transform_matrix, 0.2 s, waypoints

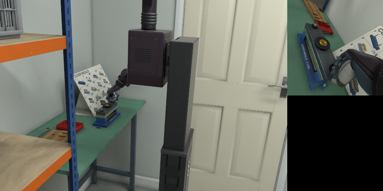R 394 -458 93, -1 -1 -100, 84 54 -1, 3, tips 14 28 90, 15 50 91, 5 36 57, -8 33 51, -18 33 46. Base. Camera -247 1107 663, 25 -92 -30, -96 -28 4
matrix: -0.535 0.845 -0.010 0.394 0.845 0.535 -0.009 -0.458 -0.002 -0.014 -1.000 0.093; gripper: 0.003; thumb: 0.014 0.028 0.090; index: 0.015 0.050 0.091; middle: 0.005 0.036 0.057; ring: -0.008 0.033 0.051; little: -0.018 0.033 0.046
base: 0.000 0.000 0.000

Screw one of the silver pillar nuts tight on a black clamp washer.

matrix: -0.273 0.962 -0.012 0.393 0.962 0.273 -0.004 -0.459 -0.001 -0.013 -1.000 0.092; gripper: 0.000; thumb: 0.015 0.032 0.088; index: 0.016 0.044 0.088; middle: 0.005 0.036 0.054; ring: -0.008 0.033 0.049; little: -0.018 0.033 0.045
